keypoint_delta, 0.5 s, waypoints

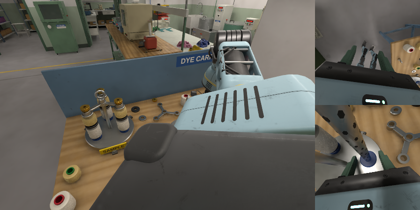R 146 526 543, -68 69 -26, -36 0 93, 63. L -386 261 -190, 0 100 -1, 11 1 99, 64. Base. Head -66 38. Camera 578, 0 61 79, 100 0 0

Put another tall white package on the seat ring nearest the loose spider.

R549449513474500530507500539 L500500500 B500500500
